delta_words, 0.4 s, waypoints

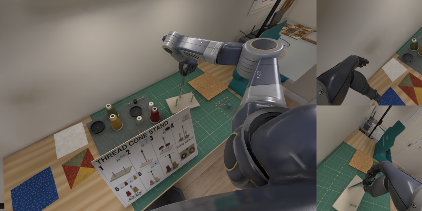R 150 504 587, -1 100 0, 89 1 46, 19, tips 15 30 124, 24 64 125, 6 64 125, -10 41 57, -22 41 51. L -508 367 157, 0 100 0, 39 0 -92, 96, tips 15 12 123, 21 -106 124, 4 -106 125, -13 -107 122, -28 -104 102. Base. Head -23 54. Camera 737, 0 81 58, 100 0 0

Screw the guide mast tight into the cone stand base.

R right 1 up 1 near 1 cw 32 close 15t501509498i499497499m501497498r499501499l501499500 L right 0 B500500500 E501500
